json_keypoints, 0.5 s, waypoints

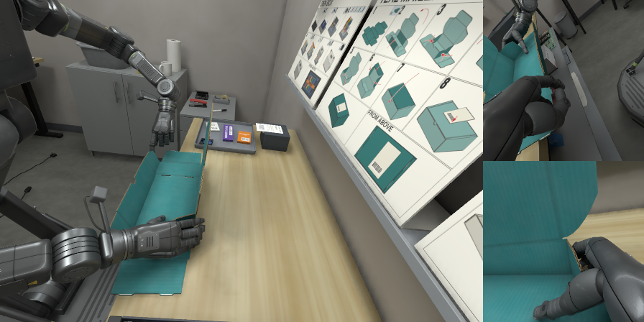R 498 -113 839, 24 78 -58, 96 -10 26, 89, tips 28 -4 125, 21 102 125, 4 99 125, -12 95 121, -28 95 107. L 344 240 830, 0 -9 -100, -6 99 -9, 0, tips 33 -78 95, 29 -109 121, 6 -40 64, -10 -38 59, -22 -37 55. Base. Camera 591 -503 1303, 7 83 -55, 99 0 13
{"right": {"points": [469.0, -206.3, 908.7, 445.3, -107.5, 824.6, 550.2, -118.6, 853.1], "thumb": [28.0, -4.2, 125.1], "index": [20.9, 101.7, 125.2], "middle": [4.3, 98.5, 125.4], "ring": [-12.3, 95.1, 121.5], "little": [-27.7, 95.3, 106.9]}, "left": {"points": [343.6, 251.2, 949.8, 343.1, 250.0, 829.4, 344.3, 230.1, 831.2], "thumb": [33.0, -78.1, 94.7], "index": [28.9, -109.4, 121.4], "middle": [5.7, -40.1, 64.1], "ring": [-10.1, -37.8, 58.6], "little": [-22.1, -37.1, 54.9]}, "base": [0.0, 0.0, 0.000]}

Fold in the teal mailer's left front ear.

{"right": {"points": [465.5, -202.3, 897.6, 443.5, -105.0, 811.5, 547.7, -115.8, 841.6], "thumb": [15.3, -4.4, 125.1], "index": [20.9, 100.3, 126.4], "middle": [4.3, 99.2, 125.4], "ring": [-12.3, 95.4, 121.5], "little": [-28.0, 95.7, 106.8]}, "left": {"points": [401.0, 214.6, 958.6, 401.4, 205.5, 838.6, 402.7, 185.8, 841.7], "thumb": [33.2, -78.0, 95.5], "index": [28.9, -109.6, 121.4], "middle": [5.7, -40.2, 64.2], "ring": [-10.2, -37.8, 58.5], "little": [-21.8, -37.1, 54.8]}}
